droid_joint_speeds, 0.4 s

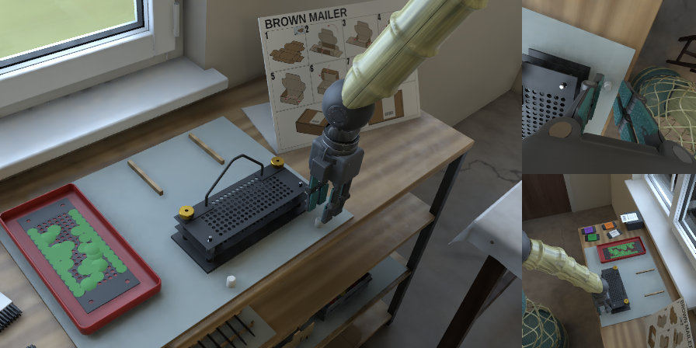R joints 155 11 -7 129 -16 -25 105, 554 -322 65, 0 0 -100, -98 20 0, 28. Torso joints 524. Base. Camera 283 406 798, 37 -65 -66, -82 -57 9

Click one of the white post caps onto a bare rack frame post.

[-0.15, -0.02, 0.00, 0.00, 0.01, 0.15, 0.00, 0.75, 0.000, 0.000, 0.000, 0.000]
